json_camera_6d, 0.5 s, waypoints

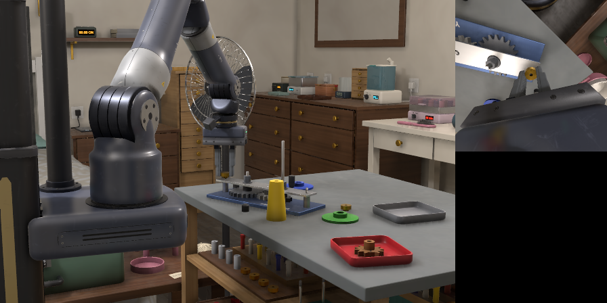R -6 53 1743, 1 99 16, -98 -2 18, 23. Base. Camera 389, -1 -99 -16
{"arm": {"position": [-0.006, 0.053, 1.743], "rotation": [-0.180, 0.156, -0.971, -0.984, -0.019, 0.179], "gripper": 0.023}, "base": [0.000, 0.000, 0.000]}

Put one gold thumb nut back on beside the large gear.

{"arm": {"position": [-0.006, 0.053, 1.743], "rotation": [-0.219, 0.154, -0.963, -0.976, -0.024, 0.218], "gripper": 0.038}, "base": [0.000, 0.000, 0.000]}
